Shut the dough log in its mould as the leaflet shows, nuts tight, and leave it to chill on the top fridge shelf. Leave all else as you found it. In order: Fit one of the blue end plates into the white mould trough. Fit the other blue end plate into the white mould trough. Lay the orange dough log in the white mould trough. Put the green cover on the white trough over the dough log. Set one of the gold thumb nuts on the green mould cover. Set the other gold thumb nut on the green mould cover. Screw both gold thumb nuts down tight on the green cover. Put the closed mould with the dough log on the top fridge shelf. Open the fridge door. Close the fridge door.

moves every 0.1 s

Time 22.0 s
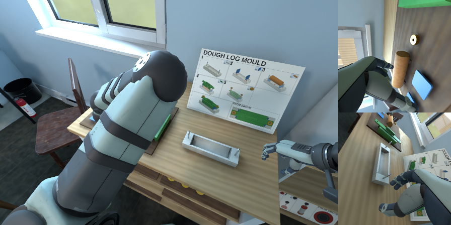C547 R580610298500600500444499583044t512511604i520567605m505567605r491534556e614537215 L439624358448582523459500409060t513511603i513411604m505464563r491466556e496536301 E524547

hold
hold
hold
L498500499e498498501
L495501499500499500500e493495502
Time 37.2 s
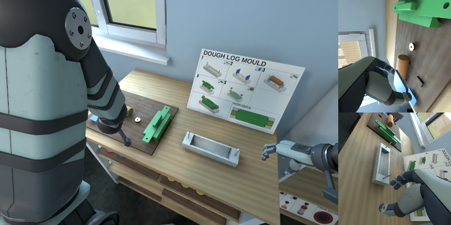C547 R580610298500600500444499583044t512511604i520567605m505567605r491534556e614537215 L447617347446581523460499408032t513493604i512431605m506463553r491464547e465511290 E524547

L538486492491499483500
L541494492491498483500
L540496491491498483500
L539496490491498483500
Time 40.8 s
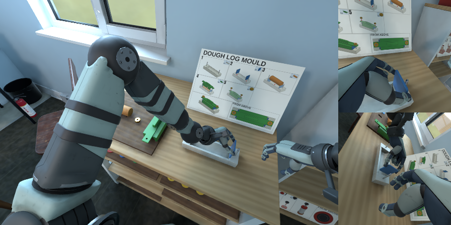C547 R580611298500600500444499583044t512511604i520567605m505567605r491534556e614537215 L558623321569560460462484409033t512493605i512431605m505462552r491464546e474535313 E524547

L499500500499500499500t502488499
L499502502497500499500
L499504503496501498500
L498505502496501498500
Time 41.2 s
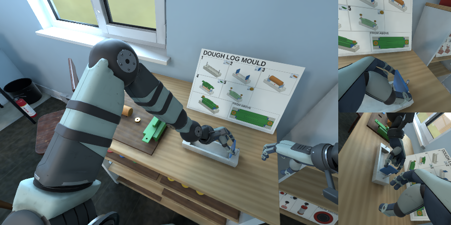C547 R580611298500600500445499583044t512511604i520567605m505567605r491534556e614537215 L558625322570557457461481410033t513493605i512431605m505462552r491464546e473537315 E524547

L498506501
L499505500
L500504499
L501502499
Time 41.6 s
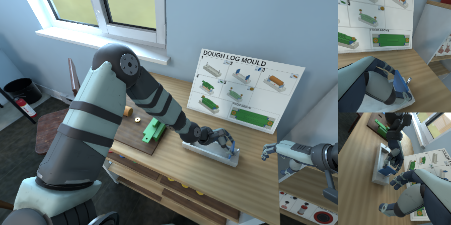C547 R580611298500600500444499583044t512511604i520567605m505567605r491534556e614537215 L558627322570556457461480410033t513493605i512431605m505462552r491464546e473540316 E524547

L501501499
L501500499
L501500500
L501501502
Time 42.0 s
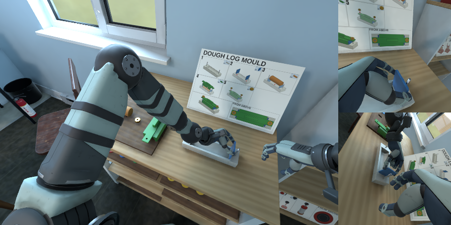C547 R580611298500600500445499583044t512511604i520567605m505567605r491534556e614537215 L559627322570556457461480410033t513493605i512431605m505462552r491464546e474540316 E524547

L500501501501500499500
L498502500502500499500
L497502498504500498500
L497502497506500497500
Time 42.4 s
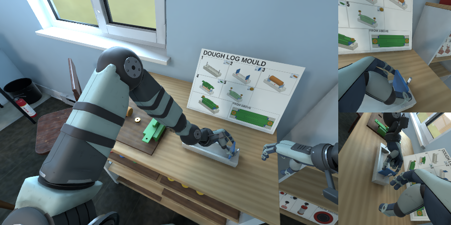C547 R580611298500600500445499583044t512511604i520567605m505567605r491534556e614537215 L559628322572557459460485410033t513493605i512431605m505462552r491464546e474542317 E524547

L497503496507500496500
L497504496508500496500
L497504497507500497500
L498504498504500498500
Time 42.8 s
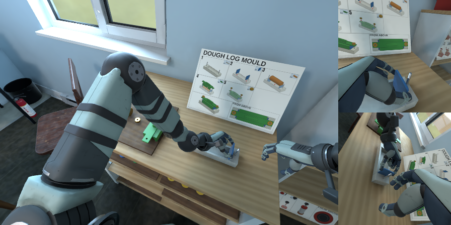C547 R580611298500600500445499583044t512511604i520567605m505567605r491534556e614537215 L559630321574557465460496409033t513493605i512431605m505462552r491464546e475545318 E524547

L498505498
L499505499
L499505499
L499505499
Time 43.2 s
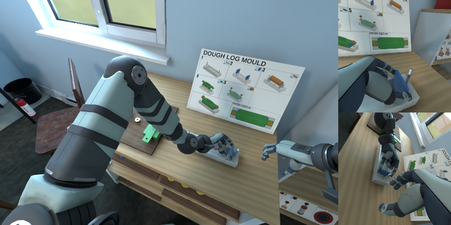C547 R580611298500600500445499583044t512511604i520567605m505567605r491534556e614537215 L559633321574557465460496408033t513493605i512431605m505462552r491464546e476547319 E524547

L499504499
hold
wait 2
Lt500494500i501507500
L499500500501500500500t500501500i500501500
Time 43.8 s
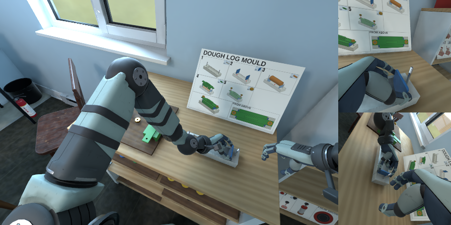C547 R580611298500600500444499583044t512511604i520567605m505567605r491534556e614537215 L559634321574557465460497409034t513493605i513431605m505462552r491464546e476548320 E524547

Li500499500
L499498500
L498492499t500501500i500499500
L498483499i500499500
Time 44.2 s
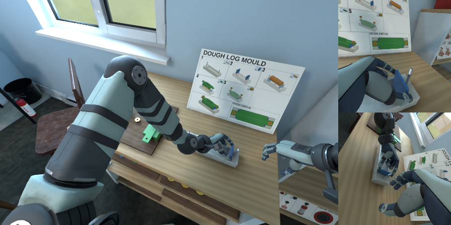C547 R580611298500600500445499583044t512511604i520567605m505567605r491534556e614537215 L558632321574557466460497408036t513495605i513429605m505462552r491464546e476547319 E524547

L498469499t500505500i500495500
L496458500501501500500t500507500i500491500m500501504r500501504
L482464504505504502500t500510500i500489500m500500505
L468478509510508504500t500510499i500489499m500500506r500501504
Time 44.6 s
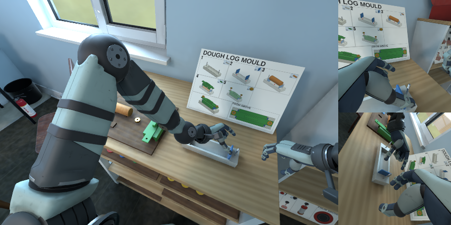C547 R580611298499600500444499583044t512511604i520567605m505567605r491534556e614537216 L554617323572560466456501410051t513504605i512418605m505463556r491465550e469535315 E524547

L459489513513510505500t500508498i501491498m500500505r500501504
L457496514514511505500m500501504r500501504
L457499513515512505500i500498499m500501503r500501504
L457499512515512505500
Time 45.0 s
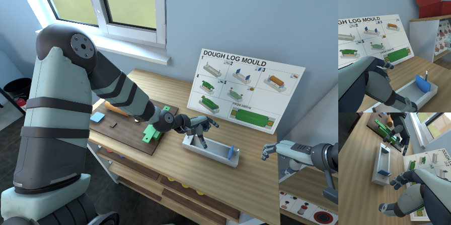C547 R580611298500600500444499583044t512511604i520567605m505567605r491534556e614537215 L536616328561573469441516421060t513510603i513411604m505464562r491466555e455531314 E524547

L457498511515511505500
L458499511514511505500
L458500512514511506500
L457500513515511506500
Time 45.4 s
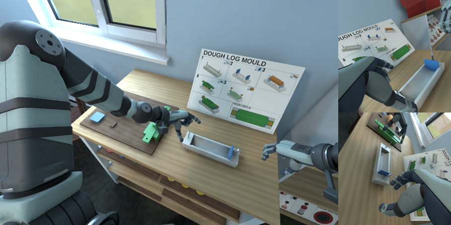C547 R580610298500600500444499583044t512511604i520567605m505567605r491534556e614537215 L517616334551583477428526436060t513510603i513411604m505464562r491466555e442529311 E524547

L458499512515511506500
L457499511514511506500
L458499511514511505500
L458499511514511505500
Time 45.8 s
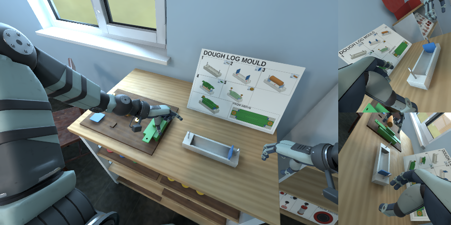C547 R580610298500600500444499583044t512511604i520567605m505567605r491534556e614537215 L499616339541590488417532455060t513510603i513411604m505464562r491466555e431527307 E524547

L458499511514511506500
L458500512515511506500
L458500511515511505500
L458500511514511505500
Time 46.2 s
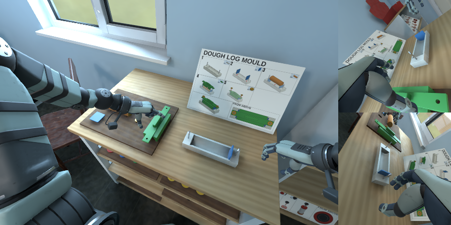C547 R580610298500600500444499583044t512511604i520567605m505567605r491534556e614537215 L481617345533594502408533477060t513510603i513411604m505464562r491466555e425527303 E524547

L457499511514511506500
L457500511514511506500
L458500510514511506500
L458500510515511506500
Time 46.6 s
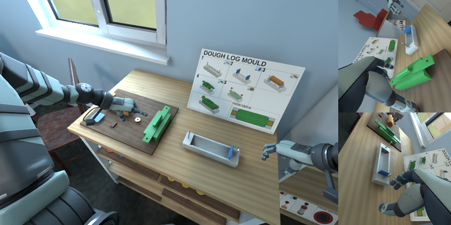C547 R580610298500600500444500583044t512511604i520567605m505567605r491534556e614537215 L462617350527595518404527499060t513510603i513411604m505464562r491466555e421527300 E524547

L457500511515511505500
L458500511514511505500
L458500511514511506500
L458500510514511506500
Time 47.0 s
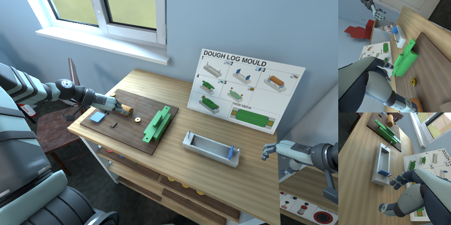C547 R580610298500600500444500583044t512511604i520567605m505567605r491534556e614537215 L444617356524591534404518520060t513510603i513411604m505464562r491466555e416531300 E524547

L458500510515511505500
L457500511515511505500
L456502511514510505500
L457505511512509505500
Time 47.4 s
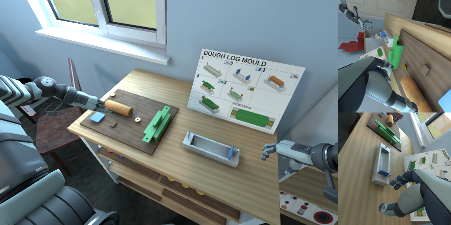C547 R580610298500600500444500583044t512511604i520567605m505567605r491534556e614537215 L425618361524584549408505538060t513510603i513411604m505464562r491466555e408538300 E524547

L461512511508506504500
L467517510504503502500
L474516507
L482512504
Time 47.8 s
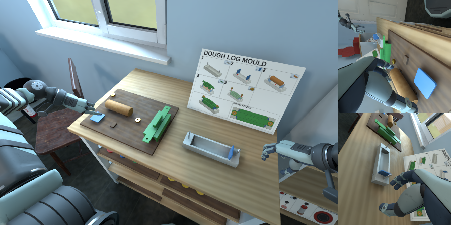C547 R581610298500600500444500583044t512511604i520567605m505567605r491534556e615537215 L412624365525582552409500542060t513510603i513411604m505464562r491466555e400552300 E524547

L492505501
L498501499
hold
hold
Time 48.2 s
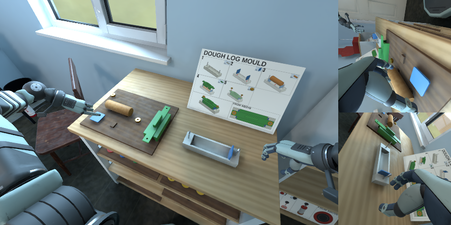C547 R581610298500600500445500583044t512511604i520567605m505567605r491534556e614537215 L410626366524582552409500542060t513510603i513411604m505464562r491466555e398555299 E524547

hold
hold
L502498498
L503498498
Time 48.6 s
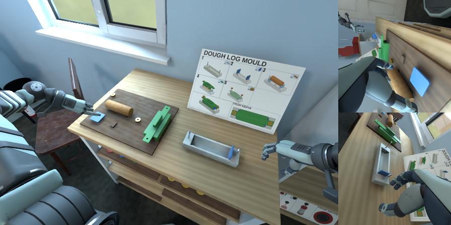C547 R581610298500600500445500583044t512511604i520567605m505567605r491534556e615537215 L410625366524582552409500542060t513510603i513411604m505464562r491466555e399555299 E524547

hold
hold
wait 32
L500509499t500493502i500507502
L499519499500499500500t500489502i500511502
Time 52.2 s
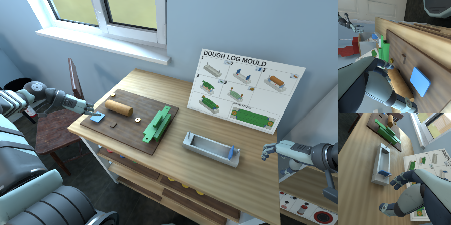C547 R581610298500600500445500583044t512511604i520567605m505567605r491534556e614537215 L411627366524582552409500542058t513509603i513413604m505464562r491466555e399556300 E524547

L498526500t500491501
L499527500t500495500i500505500
L500520499t500496500i500503500
L500511499t500491501i500509501r500500499
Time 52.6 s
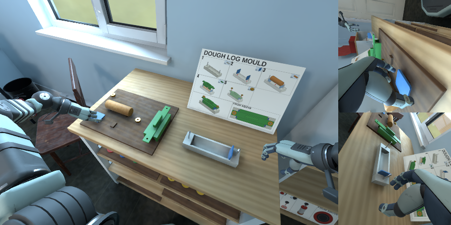C547 R581610298500600500445500583044t512511604i520567605m505567605r491534556e615537215 L410638366524582552409500541043t513499604i513423605m505464562r491466555e398562301 E524547

L501504499t500499500i500501500r501500500
Lt500493500i500506500
Lt500503499i500496499r500500501
L500499498
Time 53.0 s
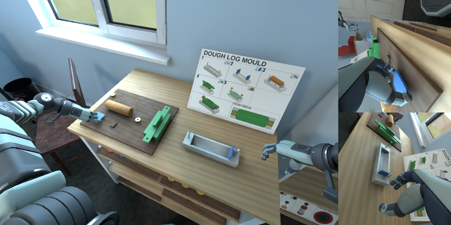C547 R581610298500600500445500583044t512511604i520567605m505567605r491534556e614537215 L410639366524582552409500541035t513494605i513428606m505464562r492466555e398563302 E524547

hold
hold
Lt500497500i500502500
Lt500493500i500506500
hold
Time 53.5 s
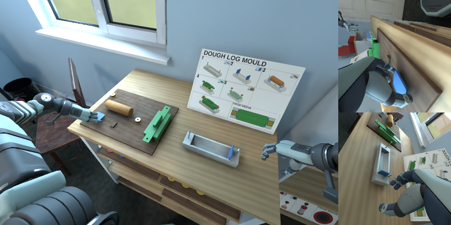C547 R581610298500600500445500583044t512511604i520567605m505567605r491534556e614537215 L410639366524582552409500541036t513495604i513426605m505464562r492466556e398563302 E524547

Lt500495500i500506500
Lt500499500i500502500
Lt500495500i500506500m500500499r500500499
Lt500490500i501510500m500500497r500500497
Lt500488500i501512500
Lt501487499i501513499m500500497r500500498
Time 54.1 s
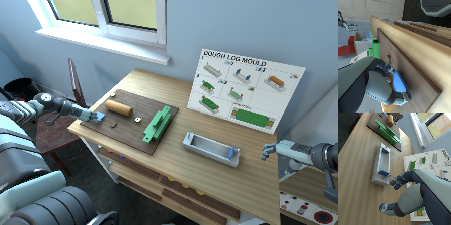C547 R581610298500600500444500583044t512511604i520567605m505567605r491534556e615537215 L410639366524582552409500541032t513492605i513430605m505464560r492466553e398563302 E524547

L501495499m500500497r500500498
L501489499500499500500r500500498
L503476498498498500500m500500497r500500498
L506464497495496499500e502474493
